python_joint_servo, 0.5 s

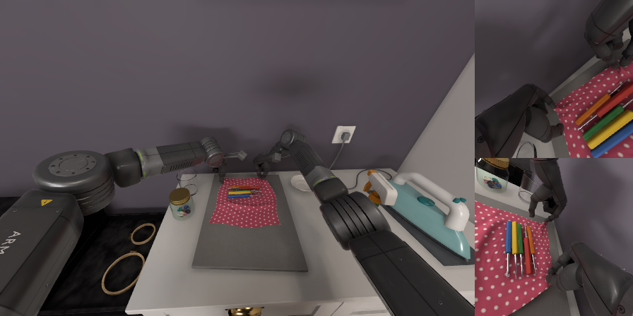R joints 84 2 -32 28 59 -76 -47, 705 -76 265, 0 -1 -100, 52 86 0, 0, tips 15 36 125, 17 51 125, 7 45 63, -10 43 56, -22 42 51. L joints 105 18 -108 66 73 -55 57, 687 91 264, 0 -1 -100, -100 1 0, 21, tips 15 -22 124, 15 -72 125, 7 -44 74, -10 -40 65, -22 -40 58. Torso joints 223. Base. Camera 144 4 704, 85 4 -53, 4 -100 0
right.servo_j([1.468, 0.041, -0.552, 0.487, 1.023, -1.322, -0.826])
right.gripper.move(0.000)
right.move_thumb(0.015, 0.036, 0.125)
right.move_index(0.017, 0.051, 0.125)
right.move_middle(0.007, 0.045, 0.063)
right.move_ring(-0.010, 0.043, 0.056)
right.move_little(-0.022, 0.042, 0.051)
left.servo_j([1.831, 0.316, -1.890, 1.154, 1.277, -0.963, 0.999])
left.gripper.move(0.021)
left.move_thumb(0.015, -0.022, 0.124)
left.move_index(0.015, -0.072, 0.125)
left.move_middle(0.007, -0.044, 0.074)
left.move_ring(-0.010, -0.040, 0.065)
left.move_little(-0.022, -0.040, 0.058)
torso.move(0.223)
base.move(0.000, 0.000, 0.000)

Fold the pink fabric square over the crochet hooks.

right.servo_j([1.469, 0.041, -0.552, 0.485, 1.023, -1.322, -0.826])
right.move_thumb(0.016, 0.052, 0.121)
right.move_index(0.019, 0.038, 0.121)
right.move_ring(-0.011, 0.042, 0.056)
right.move_little(-0.021, 0.041, 0.052)
left.servo_j([1.809, 0.287, -1.892, 1.100, 1.271, -0.961, 0.997])
left.move_middle(0.006, -0.044, 0.075)
left.move_ring(-0.010, -0.040, 0.066)
left.move_little(-0.021, -0.039, 0.060)
